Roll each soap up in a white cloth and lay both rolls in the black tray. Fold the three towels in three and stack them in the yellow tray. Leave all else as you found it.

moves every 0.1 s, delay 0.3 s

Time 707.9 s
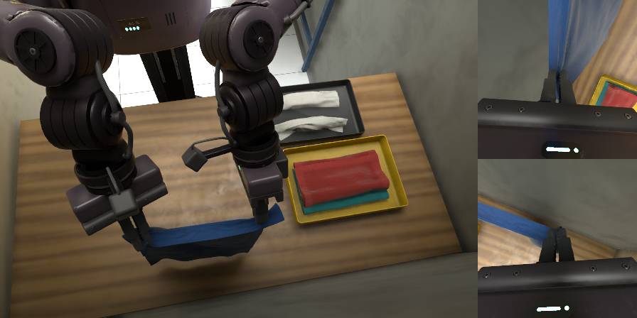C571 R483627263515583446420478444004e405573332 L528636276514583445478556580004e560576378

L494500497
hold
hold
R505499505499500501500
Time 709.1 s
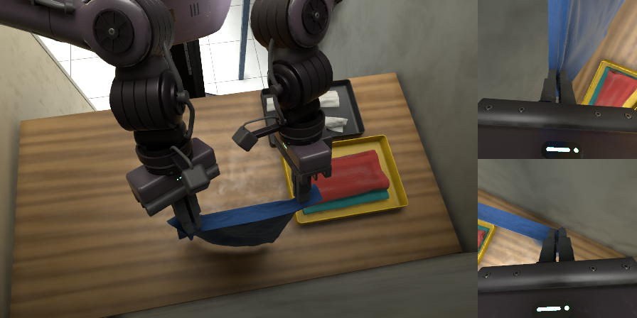C571 R492627267517582446422478442004e411573333 L537636280516583446476556579004e564576381

hold
hold
hold
hold
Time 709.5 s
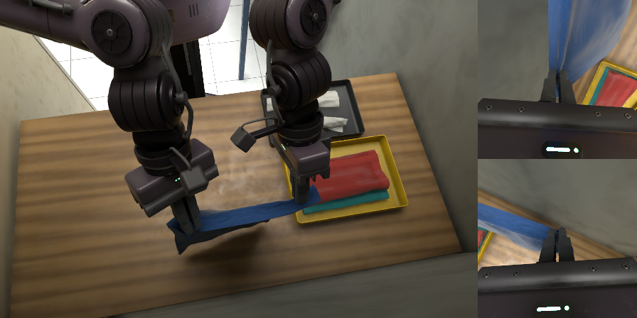C571 R492627267517583446422478442004e412573333 L537636280515583446476556579004e564576381

hold
hold
hold
hold
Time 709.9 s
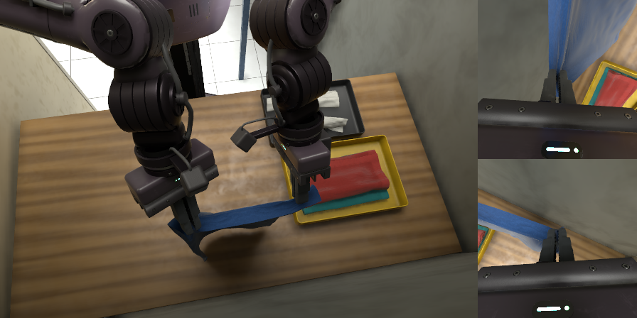C571 R492627267517583446422478442004e412573333 L537636280515583446476556579004e564576381

hold
hold
hold
hold
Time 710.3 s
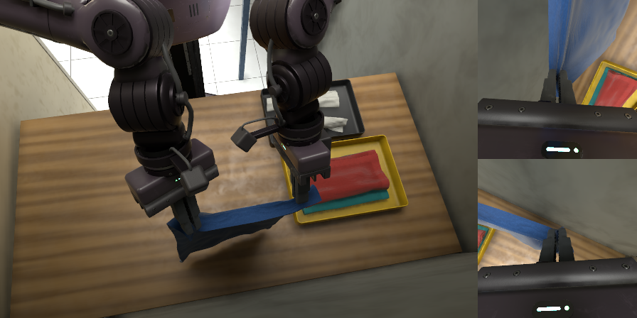C571 R492627267517583446422478442004e411573333 L537636280515583446476556579004e564576381

hold
hold
hold
hold
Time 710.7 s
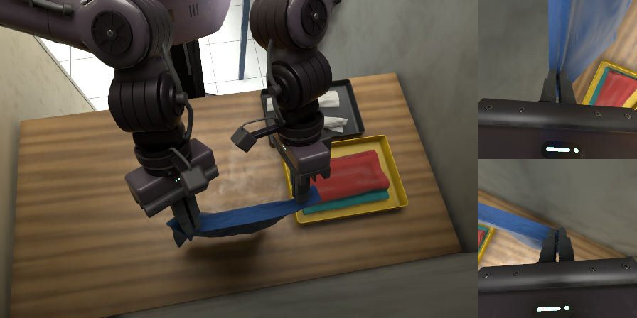C571 R492627267517583446422478442004e411573333 L537636280515583446476556579004e564576381

hold
hold
hold
hold
